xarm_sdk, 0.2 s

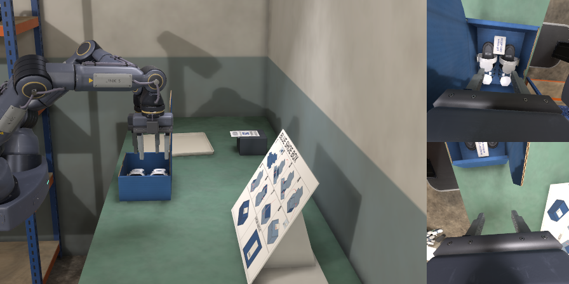R 566 -232 1002, 0 0 -100, 100 -1 0, 60. L 529 -3 941, 0 0 -100, -100 0 0, 60. Base. Camera 640 -1709 1517, 6 95 -31, 100 -6 0
right.set_servo_cartesian([565.5, -231.6, 1001.7, -179.9, -0.2, 89.6])
right.set_gripper_position(467)
left.set_servo_cartesian([528.8, -3.0, 941.2, -179.7, 0.0, -89.9])
left.set_gripper_position(461)
base.move(0.0, 0.0, 0.0)

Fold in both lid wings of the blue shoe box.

right.set_servo_cartesian([575.5, -223.7, 1002.1, -180.0, -0.1, 89.6])
left.set_servo_cartesian([531.7, 61.9, 957.9, -179.9, 0.0, -89.9])
